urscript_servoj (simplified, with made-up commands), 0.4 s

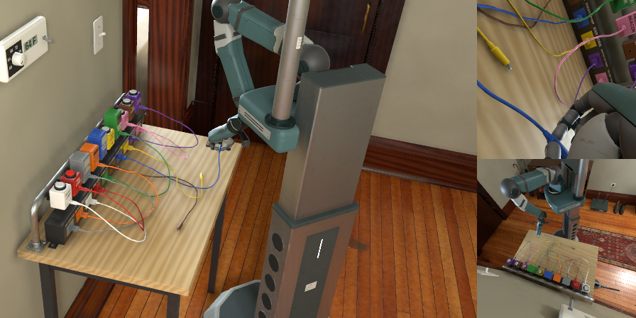R joints -24 71 138 -68 -40, 358 114 60, 26 -30 -92, 58 81 -10, 0, tips 18 35 106, 19 56 108, 7 45 63. Torso joints 857. Base. Camera -1180 1057 1216, 69 -46 -55, -49 -86 11
servoj([-0.4108, 1.2393, 2.4162, -1.1852, -0.6933])
rq_move(255)
set_thumb([0.018, 0.035, 0.106])
set_index([0.019, 0.056, 0.108])
set_middle([0.007, 0.045, 0.063])
set_torso([0.857])
set_base([0.000, 0.000, 0.0000])

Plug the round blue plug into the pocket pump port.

servoj([-0.7013, 1.0379, 2.4775, -0.9731, -0.8791])
set_thumb([0.018, 0.041, 0.103])
set_index([0.020, 0.050, 0.104])
set_base([0.000, 0.000, -0.0001])
